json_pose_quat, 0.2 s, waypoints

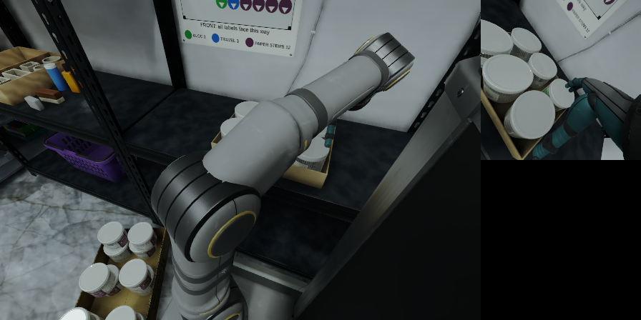R -64 -383 675, 2 5 -100, 26 -97 -4, 81, tips 13 -24 96, 18 102 96, 3 103 97. Base. Head -69 45. Camera -33 82 996, 25 -66 -71, -94 -35 0
{"arm": {"position": [-0.064, -0.383, 0.675], "rotation": [0.022, -0.991, -0.130, -0.011], "gripper": 0.081, "thumb": [0.013, -0.024, 0.096], "index": [0.018, 0.102, 0.096], "middle": [0.003, 0.103, 0.097]}, "base": [0.000, 0.000, 0.000], "head": [-1.212, 0.785]}

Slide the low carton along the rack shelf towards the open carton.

{"arm": {"position": [-0.129, -0.390, 0.679], "rotation": [0.003, -1.000, 0.022, -0.001], "index": [0.018, 0.102, 0.097]}, "head": [-1.210, 0.786]}
